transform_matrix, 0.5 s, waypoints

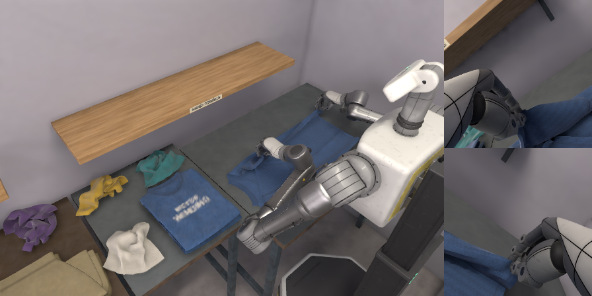R 615 -458 71, 40 0 -92, 92 1 40, 0, tips 19 52 131, 27 63 136, 6 61 135, -11 57 131. L 523 53 116, 46 0 -89, -89 0 -46, 0, tips 19 -53 130, 18 -66 136, 6 -60 134, -11 -57 131. Base. Camera -201 887 1139, 57 -47 -67, -63 -77 0
right matrix: -0.007 0.918 0.396 0.615 1.000 0.006 0.004 -0.458 0.001 0.396 -0.918 0.071; gripper: 0.000; thumb: 0.019 0.052 0.131; index: 0.027 0.063 0.136; middle: 0.006 0.061 0.135; ring: -0.011 0.057 0.131
left matrix: 0.004 -0.886 0.463 0.523 -1.000 -0.004 0.000 0.053 0.002 -0.463 -0.886 0.116; gripper: 0.000; thumb: 0.019 -0.053 0.130; index: 0.018 -0.066 0.136; middle: 0.006 -0.060 0.134; ring: -0.011 -0.057 0.131
base: 0.000 0.000 0.000

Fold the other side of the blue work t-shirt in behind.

right matrix: -0.004 0.871 0.492 0.587 1.000 0.002 0.004 -0.457 0.002 0.492 -0.871 0.051; thumb: 0.022 0.078 0.116; index: 0.022 0.041 0.126; middle: 0.006 0.051 0.130
left matrix: 0.004 -0.875 0.484 0.480 -1.000 -0.002 0.005 0.053 -0.004 -0.484 -0.875 0.074; thumb: 0.021 -0.077 0.117; index: 0.021 -0.041 0.126; middle: 0.005 -0.052 0.130
